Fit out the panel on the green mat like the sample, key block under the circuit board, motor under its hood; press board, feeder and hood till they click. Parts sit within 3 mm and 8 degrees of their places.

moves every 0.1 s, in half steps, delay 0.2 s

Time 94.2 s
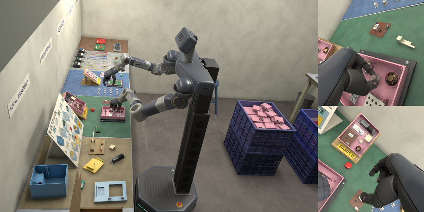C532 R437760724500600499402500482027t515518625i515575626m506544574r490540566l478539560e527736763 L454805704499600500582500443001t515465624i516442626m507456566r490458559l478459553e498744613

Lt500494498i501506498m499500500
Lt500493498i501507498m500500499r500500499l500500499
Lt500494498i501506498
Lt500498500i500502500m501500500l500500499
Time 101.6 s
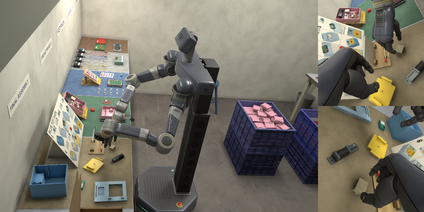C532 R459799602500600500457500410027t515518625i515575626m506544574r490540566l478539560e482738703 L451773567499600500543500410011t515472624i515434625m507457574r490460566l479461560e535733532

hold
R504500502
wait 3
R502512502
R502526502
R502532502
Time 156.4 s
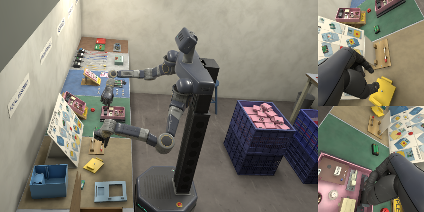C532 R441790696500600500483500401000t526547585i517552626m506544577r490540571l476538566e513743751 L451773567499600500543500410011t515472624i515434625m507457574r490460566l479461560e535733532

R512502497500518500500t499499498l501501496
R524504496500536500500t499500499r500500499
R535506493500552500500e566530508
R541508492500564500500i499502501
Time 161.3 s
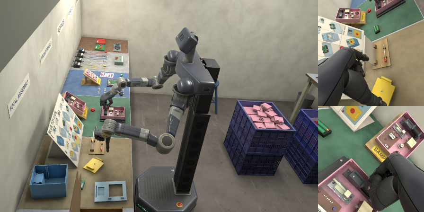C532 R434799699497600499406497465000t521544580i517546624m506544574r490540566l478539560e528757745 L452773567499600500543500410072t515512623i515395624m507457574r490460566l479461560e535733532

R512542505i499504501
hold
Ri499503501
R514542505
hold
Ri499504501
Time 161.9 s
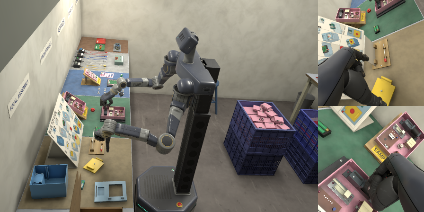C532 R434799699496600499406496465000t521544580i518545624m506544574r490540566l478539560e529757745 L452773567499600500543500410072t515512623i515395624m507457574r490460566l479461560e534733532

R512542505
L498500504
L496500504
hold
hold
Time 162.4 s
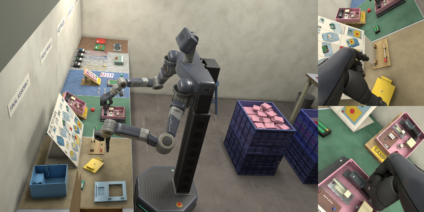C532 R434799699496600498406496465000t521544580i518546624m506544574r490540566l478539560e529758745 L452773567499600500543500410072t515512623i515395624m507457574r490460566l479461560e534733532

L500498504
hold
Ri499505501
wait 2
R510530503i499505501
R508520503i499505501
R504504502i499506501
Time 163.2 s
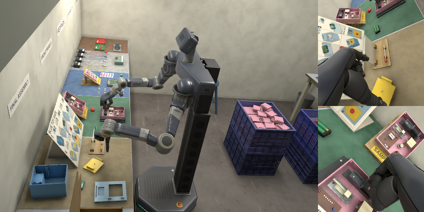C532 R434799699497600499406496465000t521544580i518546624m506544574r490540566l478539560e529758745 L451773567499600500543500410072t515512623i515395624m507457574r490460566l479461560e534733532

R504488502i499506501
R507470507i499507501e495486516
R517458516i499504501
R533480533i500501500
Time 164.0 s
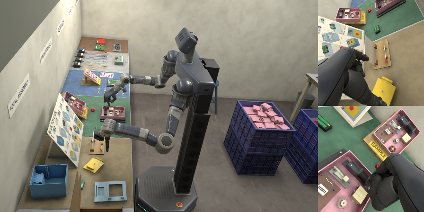C532 R442795706499600500406499465000t521544580i517547624m506544574r490540566l478539560e534756749 L451772567499600500543500410072t515512623i515395624m507457574r490460566l479461560e534733532

R506526505
R504522500
R504520500
R508524503i499503501
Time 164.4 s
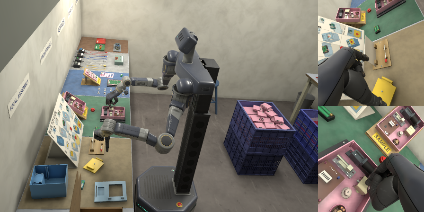C532 R444801709500600500406500465000t521544581i517548624m506544574r490540566l478539560e540759747 L451773567499600500543500410072t515512623i515395624m507457574r490460566l479461560e534733532

R510530503
R510534505
R510538505
R510540505
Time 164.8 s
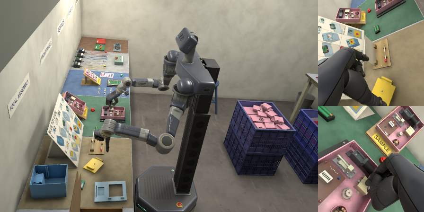C532 R444802708497600499406497465000t521544581i517547624m506544574r490540566l478539560e541759746 L451773567499600500543500410072t515512623i515395624m507457574r490460566l479461560e534733532

R512544505i499503501e504502498
hold
R513546507
Ri499504501
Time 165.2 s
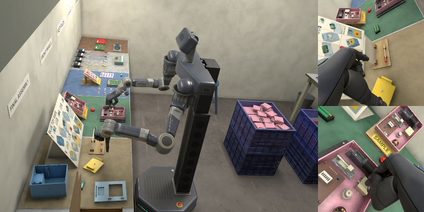C532 R444802709496600499406496465000t521544581i517546624m506544574r490540566l478539560e542759746 L451773567499600500543500410072t515512623i515395624m507457574r490460566l479461560e534733532

hold
Ri499505502
Ri500501501
Ri499505502
Ri500501500
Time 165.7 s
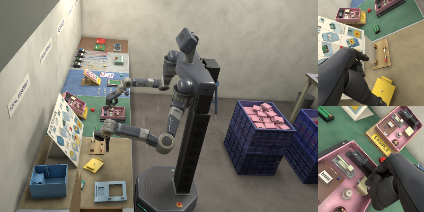C532 R444802709496600498406496465000t521544581i517547623m506544574r490540566l478539560e542759746 L451773567499600500543500410072t515512623i515395624m507457574r490460566l479461560e534733532

Ri500500499
Ri500501500
R512538505i500498499
R510524505i500502501
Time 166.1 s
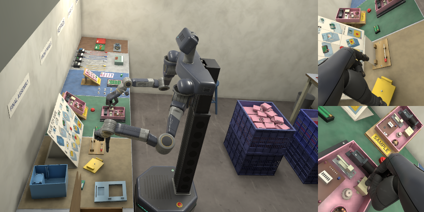C532 R444802709496600498406496465000t521544581i518547623m506544574r490540566l478539560e542759746 L451773567499600500543500410072t515512623i515395624m507457574r490460566l479461560e534733532

R508510503i501496499
R504494502i500499500
R506472501i500497499
R508446501i500496499
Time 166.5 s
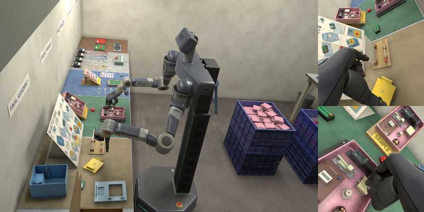C532 R444802709499600499406498465000t521544581i518548624m506544574r490540566l478539560e541759747 L451773567499600500543500410072t515512623i515395624m507457574r490460566l479461560e534733532

R520430502i500500501
R532422503i500502501e506478523
R538432505i499503501e510480521
R536450505
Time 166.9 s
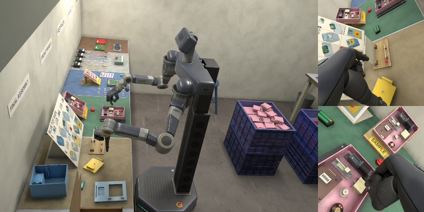C532 R446792709500600500406500465000t521544581i518544623m506544574r490540566l478539560e540757749 L451773567499600500543500410072t515512623i515395624m507457574r490460566l479461560e534733532

R528468502
R518482502
R510492501i500502501
hold
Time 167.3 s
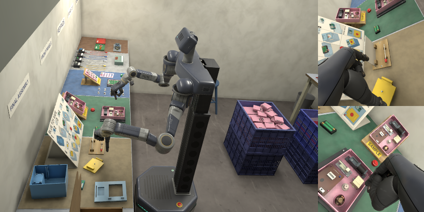C532 R453780710500600500406499465000t521544580i517546624m506544574r490540566l478539560e543754752 L451773567499600500543500410072t515512623i515395624m507457574r490460566l479461560e534733532

hold
hold
hold
hold
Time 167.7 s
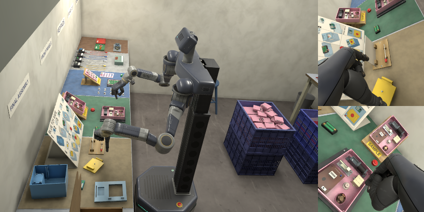C532 R454779710500600500406500465000t521544581i517548625m506544574r490540566l478539560e544754753 L451773567499600500543500410072t515512623i515395624m507457574r490460566l479461560e534733532

hold
R502502500
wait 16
Ri500501500
Rt499500511i499512503m500500506r500500502
Rt497488533i499532505m499506526r500499518l501498508
Rt495462542i502547501m498531545r498515543l500504532
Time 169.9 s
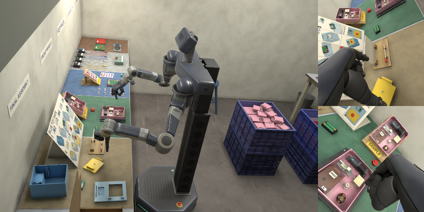C532 R454780710500600500406500465000t521544581i518548625m506544574r490540566l478539560e544754753 L451773567499600500543500410072t515512623i515395624m507457574r490460566l479461560e534733532

Rt495445530i502542497m499556543r498546553l495531548
Rt497458512i502526496m502553524r498560536l495565533
Rt499477500i502516496m499530506r500548513l496556512
Rt500492498m499515499r500525500l497532497
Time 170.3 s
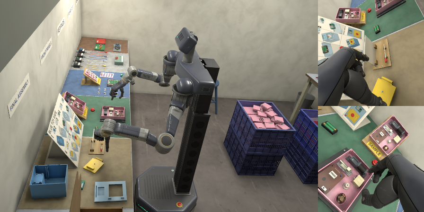C532 R454780710500600500406500465052t516512624i519590628m506570620r488553610l477543593e544754753 L451773567499600500543500410072t515512623i515395624m507457574r490460566l479461560e534733532

Rr500513498l499511496
hold
Rl499504498
Rt500499500
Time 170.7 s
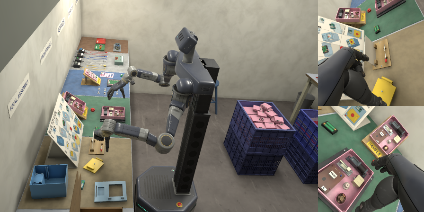C532 R454780710500600500406500465096t515489623i521606624m504605625r488603623l473600604e544754753 L451773567499600500543500410072t515512623i515395624m507457574r490460566l479461560e534733532

Rl500502499
hold
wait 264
R500496524500486500500
R497494552500470500500
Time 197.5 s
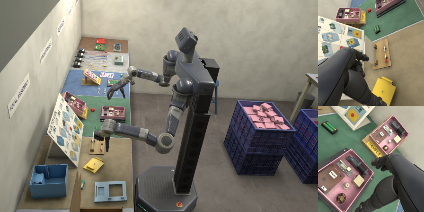C532 R454780710500600500406500465096t515488623i521606624m504606625r488607621l472604602e544754753 L451773567499600500543500410072t515512623i515395624m507457574r490460566l479461560e534733532

R495494582500456500500
R493492602500446500500
R492490612500438500500
R490488610500438500500
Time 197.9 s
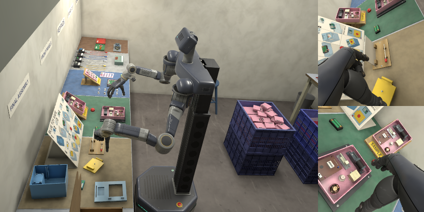C532 R453779720500600500416500446096t515488623i521606624m504606625r488607621l472605602e545748758 L451773567499600500543500410072t515512623i515395624m507457574r490460566l479461560e534733532

R492488592500446502500
R494490568500458502500
R498494544500472500500e467470511
R500496526500484500500e479478508
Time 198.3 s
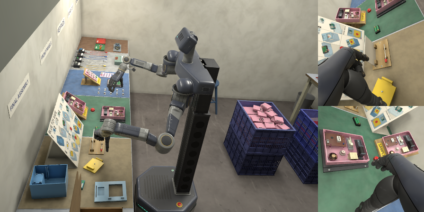C532 R451777743500600500446500416096t515488623i521606624m504606625r488607621l472605602e537738764 L451773567499600500543500410072t515512623i515395624m507457574r490460566l479461560e534733532

R503498512
hold
R502500500502500500500
hold
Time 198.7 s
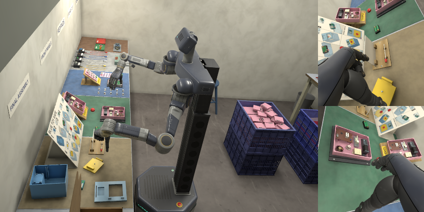C532 R450776750500600499459499409096t515488623i521606624m504606625r488607621l472605602e533734766 L451773567499600500543500410072t515512623i515395624m507457574r490460566l479461560e534733532

hold
hold
hold
hold
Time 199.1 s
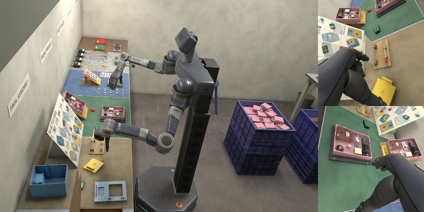C532 R450776750500600500459500409096t515488623i521606624m504606625r488607621l472605602e533734766 L451773567499600500543500410072t515512623i515395624m507457574r490460566l479461560e534733532

hold
hold
hold
hold
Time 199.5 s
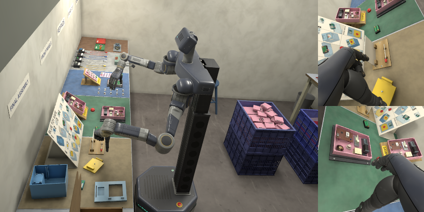C532 R450776750500600500459500409096t515488623i521606624m504606625r488607621l472605602e533734766 L451773567499600500543500410072t515512623i515395624m507457574r490460566l479461560e534733532

hold
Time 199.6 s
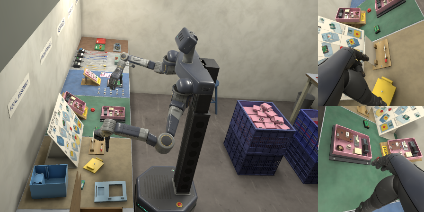C532 R450776750500600500459500409096t515488623i521606624m504606625r488607621l472605602e533734766 L451773567499600500543500410072t515512623i515395624m507457574r490460566l479461560e534733532

hold
hold
hold
hold
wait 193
done
